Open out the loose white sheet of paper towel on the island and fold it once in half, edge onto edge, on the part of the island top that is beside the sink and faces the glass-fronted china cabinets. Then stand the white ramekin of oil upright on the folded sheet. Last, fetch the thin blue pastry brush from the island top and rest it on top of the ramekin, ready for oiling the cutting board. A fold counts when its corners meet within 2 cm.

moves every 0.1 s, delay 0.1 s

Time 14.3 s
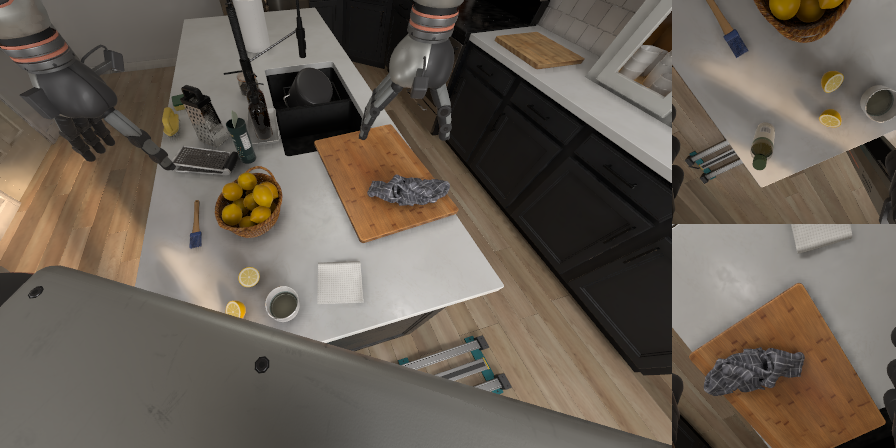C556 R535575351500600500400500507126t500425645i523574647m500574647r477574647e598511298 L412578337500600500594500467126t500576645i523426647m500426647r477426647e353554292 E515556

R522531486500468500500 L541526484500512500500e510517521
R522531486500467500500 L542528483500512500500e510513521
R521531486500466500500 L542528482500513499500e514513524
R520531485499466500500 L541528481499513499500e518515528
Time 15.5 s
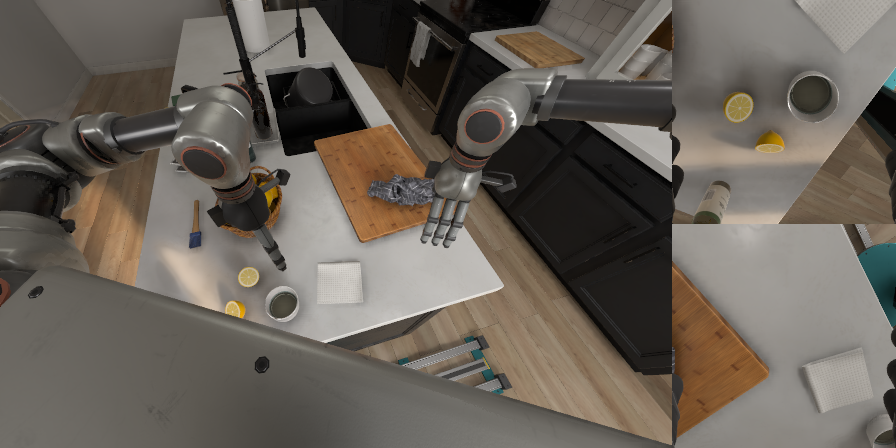C556 R559616332500600500489500401126t500425645i523574647m500574647r477574647e627536289 L466614314499600500561500421126t500576645i523426647m500426647r477426647e387572331 E515556

R512532485500467500500 L539531484500513499500
R511531485500466500500 L537534484500513499500
R510531484500466500500 L532536486500513499500
R509532484500466500500e508514494 L527537488499513499500
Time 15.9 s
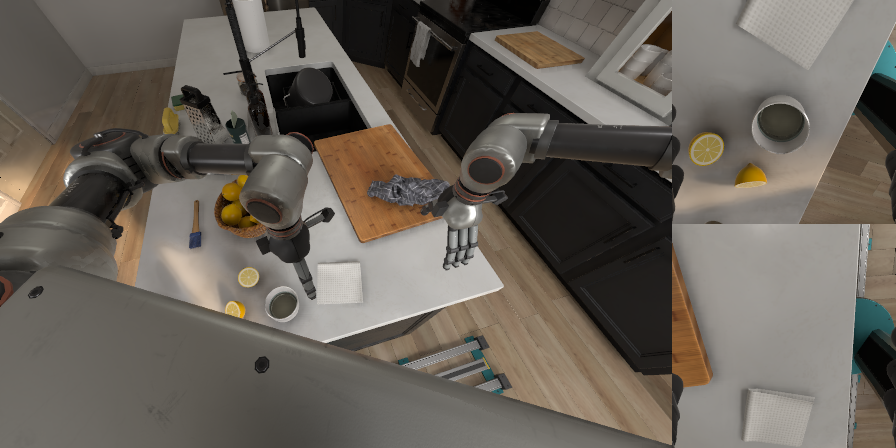C556 R564630325500600500539500408126t500425645i523574647m500574647r477574647e631544286 L482629307499600500544500410126t500576645i523426647m500426647r477426647e406584338 E515556

R508532484500466500500e505512496 L523537490498513499500
R508532485500467500500 L520538492498513499500
R508532485500468500500 L517539493499513499500
R508529486500470500500 L516540494499513499500
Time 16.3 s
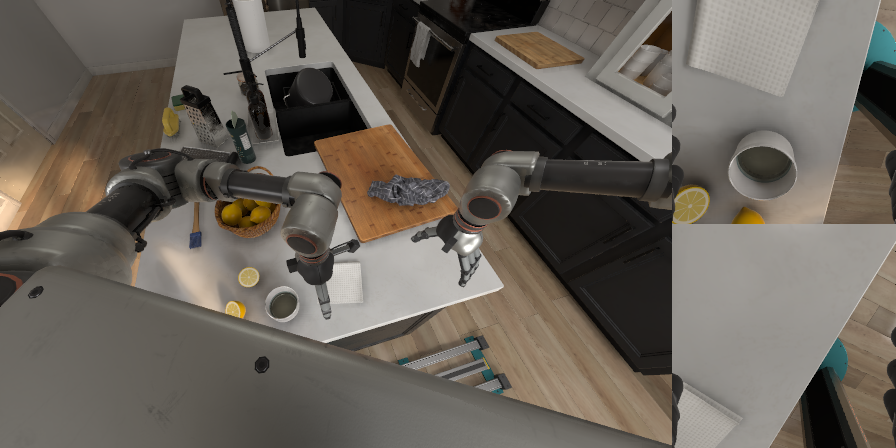C556 R567643319500600500575500434126t500425645i523574647m500574647r477574647e633548285 L491644303499600498527498404126t500576645i523426647m500426647r477426647e414591337 E515556

R506522489500476500500 L514540495498512499500
R504515492500484500500 L512539495498511499500
R502507496501492500500 L509531496499509498500
L506521498500506499500
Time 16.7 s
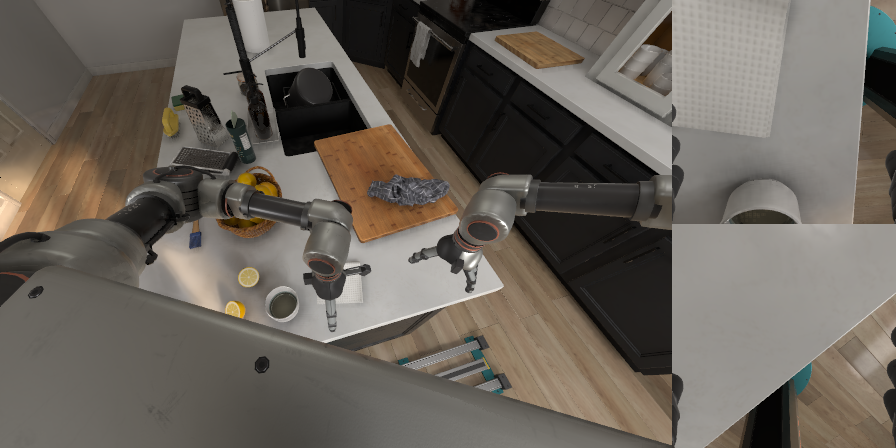C556 R570652315500600500592500461126t500425645i523574647m500574647r477574647e635554283 L497662301500600495508495400126t500576645i523426647m500426647r477426647e420600334 E515556

R500500500500500500500 L503511499500503499500
hold
hold
L500499500500500500500
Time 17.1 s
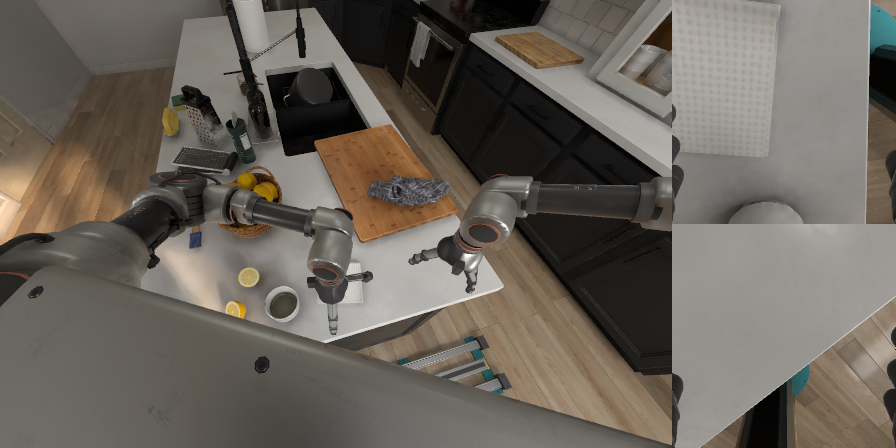C556 R570652315500600500592500461126t500425645i523574647m500574647r477574647e635554283 L498665301500600495506495400126t500576645i523426647m500426647r477426647e420601333 E515556

hold
Ri500505498r500505498
Ri500514493r500514493
Ri500523487r500523487
hold
Ri500513491r500513491
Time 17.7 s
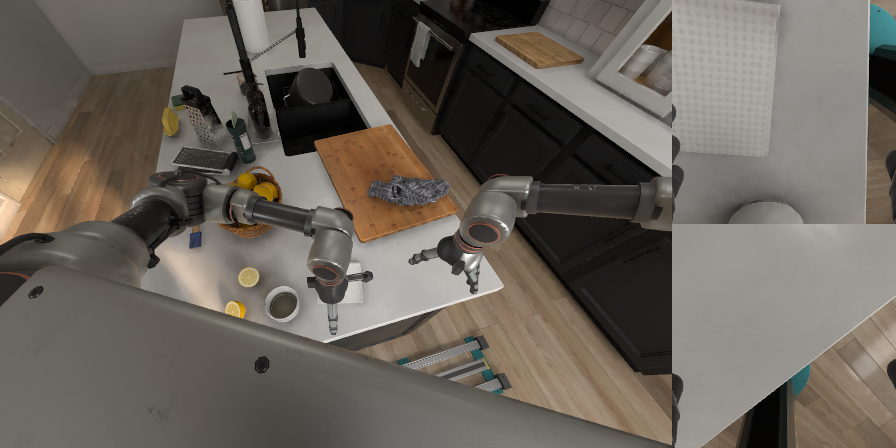C556 R570652315500600500592500461126t500425645i523587640m500574647r477587641e635554283 L498665301500600495506495400126t500576645i523426647m500426647r477426647e420601334 E515556

Ri500509493r500509493
hold
hold
L502508500500501500500
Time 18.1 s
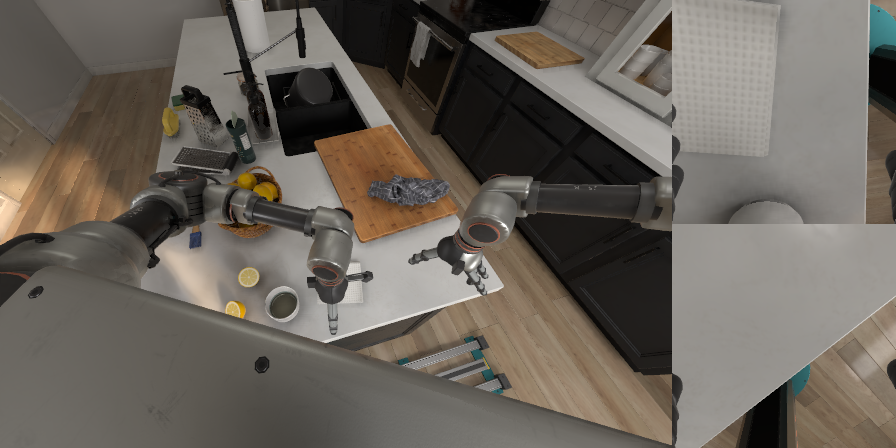C556 R570652315500600500592500461126t500424645i523602630m500574647r477602630e635554283 L498665301500600495506495400126t500576645i523426647m500426647r477426647e420601333 E515556

L505516501
L506519501500502500500
L505517501500502500500
L503510500
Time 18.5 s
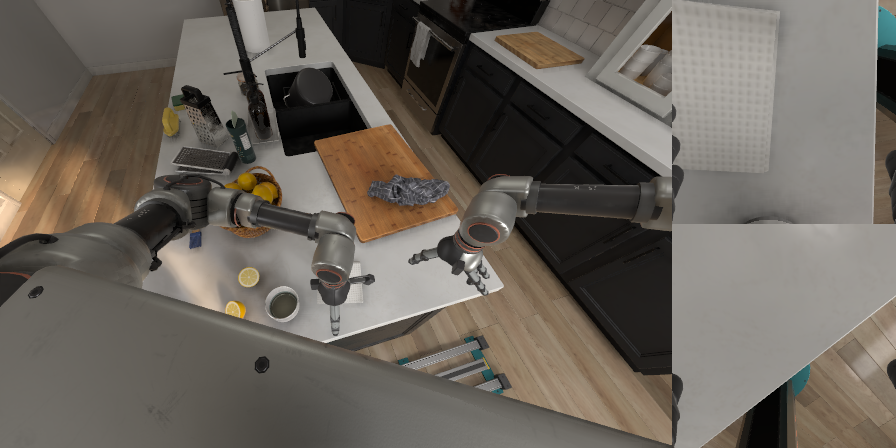C556 R570652315500600500592500461126t500424645i523603629m500574647r477603629e635554283 L500671301500600495504495400126t500576645i523426647m500426647r477426647e422603333 E515556

L501503500
hold
hold
L500501500
L500504500
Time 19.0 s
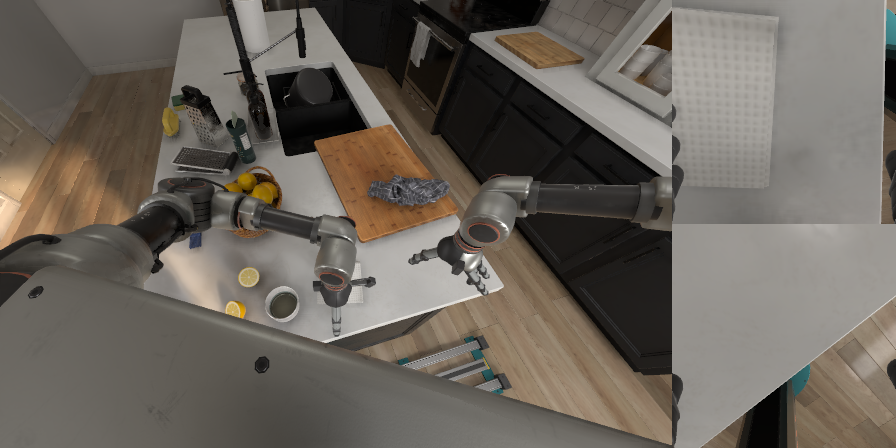C556 R570652315500600500592500461126t500424645i523603629m500574647r477603629e635554283 L501673301500600495503495400126t500576645i523426647m500426647r477426647e423604332 E515556

L500505500
L500505500
L500506500
L500506500
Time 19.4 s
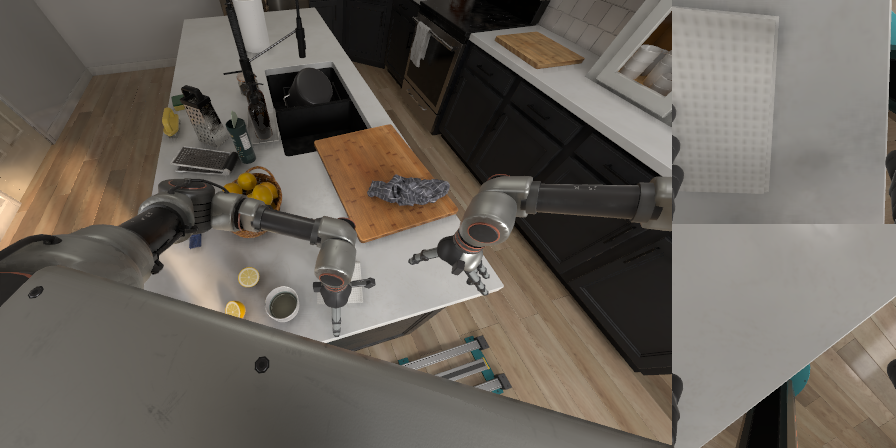C556 R570652315500600500592500461126t500424645i523603629m500574647r477603629e635554283 L501675301500600495503495400126t500576645i523426647m500426647r477426647e423605332 E515556

L500506500
L500506500
L500505500
L500505500
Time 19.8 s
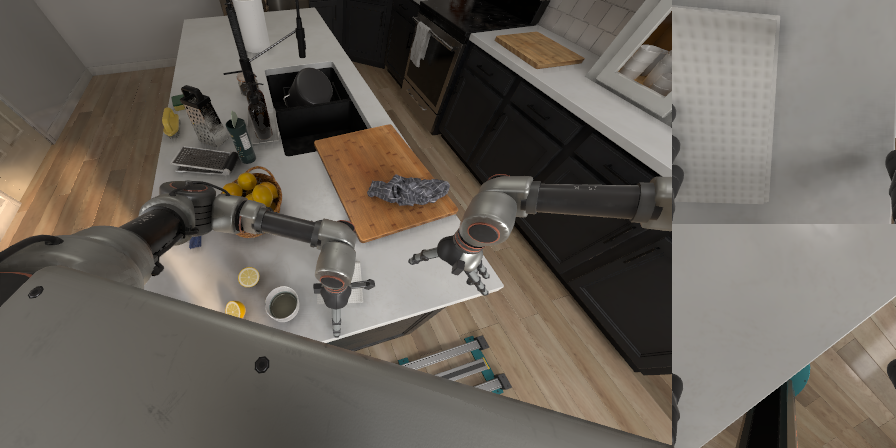C556 R570652315500600500592500461126t500424645i523603629m500574647r477603629e635554283 L501678301500600495503495400126t500576645i523426647m500426647r477426647e423606331 E515556

L500500500
hold
hold
hold
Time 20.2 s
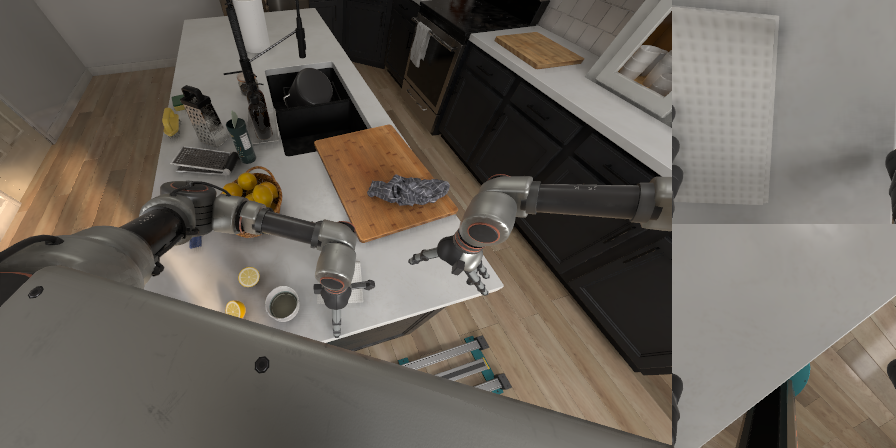C556 R570652315500600500592500461126t500424645i523603629m500574647r477603629e635554283 L501678301500600495503495400126t500576645i523426646m500426646r477426646e423606331 E515556

hold
hold
L502501499
L509501496499499500500
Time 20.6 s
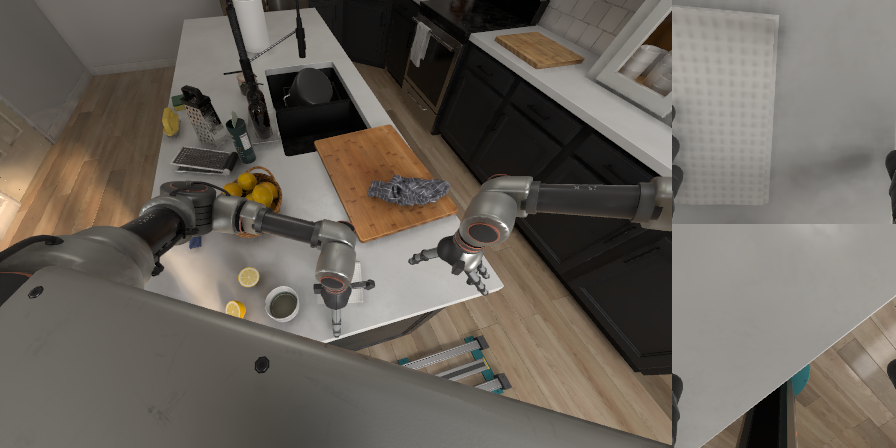C556 R570652315500600500592500461126t500424645i523603629m500574647r477603629e635554283 L501678301500600495503495400126t500576645i523426646m500426646r477426646e423606331 E515556

L516501492499497500500
L521502489499496500500
L524501488500496500500i500502501m500501501r500501501
L524501488499496500500m500502501r500502501
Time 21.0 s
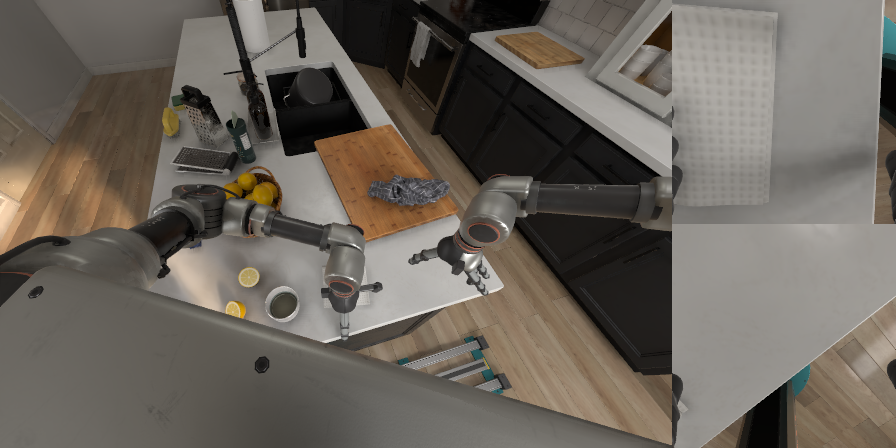C556 R570652315500600500592500461126t500424645i523603629m500574647r477603629e635554283 L507678298500600495507495400126t500576645i523425646m500425646r477425646e429608330 E515556

L524501489499495500500
L524501488499496499500
L524501488499496499500m500502501
L524501488499496500500
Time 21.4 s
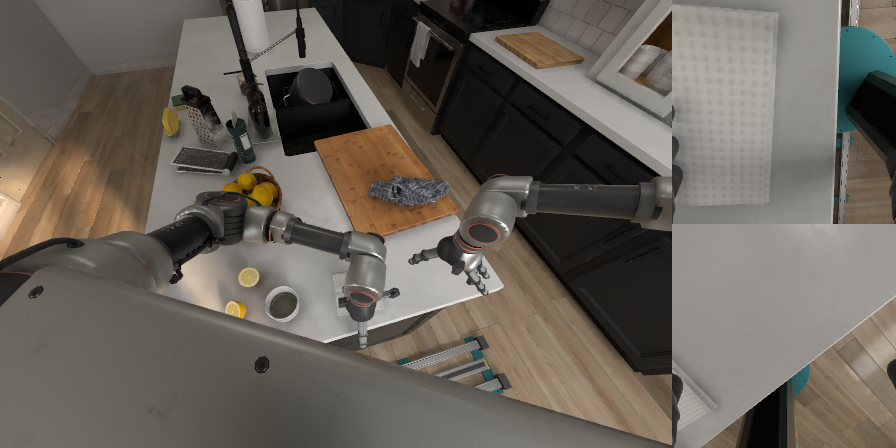C556 R570652315500600500592500461126t500424645i523603629m500574647r477603629e635554283 L518678292501600495514495401126t500576645i523425646m500425646r477425647e443612328 E515556

L523501489499496500500i500503501m500503501r500502501
L520501490499496499500
L515501492499497499500
L507501496m500502500r500502500
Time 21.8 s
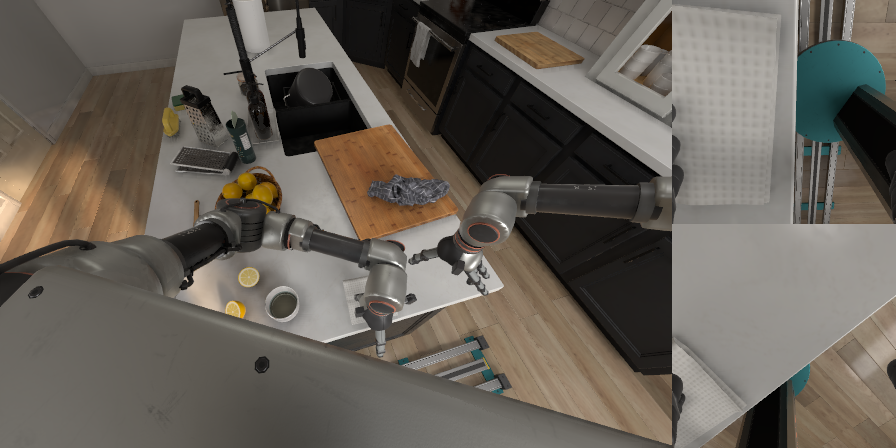C556 R570652315500600500592500461126t500424645i523603629m500574647r477603629e635554283 L527678288501600495520495402126t500576645i523426647m500426647r477426647e451614325 E515556

L502501499
hold
hold
R495503496500496500500t500504500m500496500 L500493499
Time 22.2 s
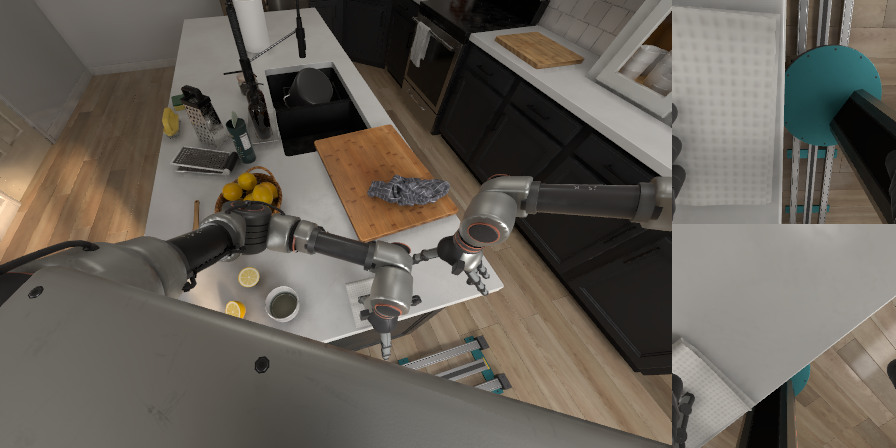C556 R570652315500600500592500461126t500424645i523603629m500574647r477603629e635554283 L528678287501600495521495402126t500576645i523427647m500427646r477427647e452614325 E515556

R489507491500492500500t500510500m500490500 L502485497i500501500m500500501
R484509489500489500500t500512500m500489500 L508485489502499501500i500499500m500499500r500499500
R483509488500488500500t500510499m500489499 L515491478505497502500
R483509487500487500500t500508499m500489499 L521498470508496502500r500499500
